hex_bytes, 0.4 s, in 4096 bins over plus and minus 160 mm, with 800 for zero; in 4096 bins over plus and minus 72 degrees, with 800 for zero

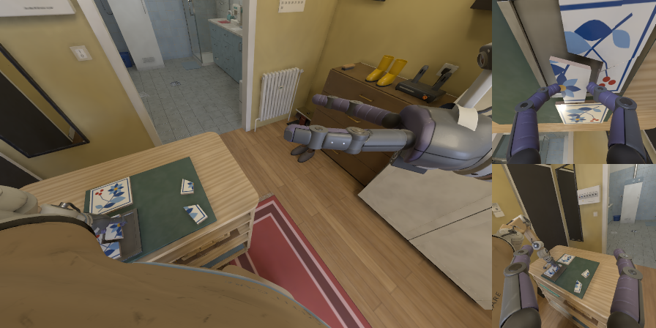R 89 114 189, -88 8 47, 48 20 85, 126, tips 0 -74 146, 0 74 147. L -459 594 211, -14 95 29, -89 1 -46, 41, tips 0 28 146, 0 -29 146. Base. Camera 648, 2 75 66, 100 -2 0

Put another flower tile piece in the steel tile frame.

8008008008008008000008008008008008008008388078B07FA80A7FCCB5800800800800800800800800800
